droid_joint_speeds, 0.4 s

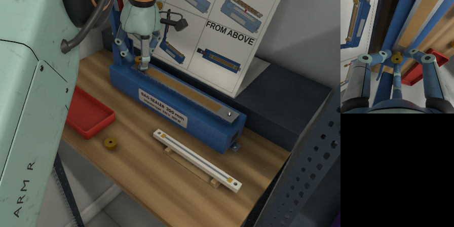R joints -6 41 59 3 69 -147, 623 86 102, 3 8 -100, -89 46 1, 32, tips 0 -24 147, 21 12 147, -21 12 147. Torso joints 239. Base. Camera 48 -141 517, 70 17 -70, 28 -96 4

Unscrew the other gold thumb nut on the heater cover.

[0.00, 0.01, -0.02, 0.00, 0.02, 2.00, 0.78, 0.000, 0.000, 0.000, 0.000, 0.000, 0.000, 0.000, 0.000, 0.000, 0.000, 0.000, 0.000, 0.000]
